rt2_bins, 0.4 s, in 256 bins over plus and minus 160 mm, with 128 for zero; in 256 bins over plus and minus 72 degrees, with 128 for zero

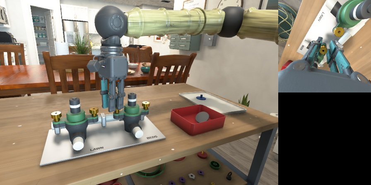R 646 235 918, 0 0 -100, 99 15 0, 24. Camera 221 424 1105, 79 -53 -31, -55 -83 4

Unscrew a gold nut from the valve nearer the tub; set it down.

0 120 123 128 128 127 209 211
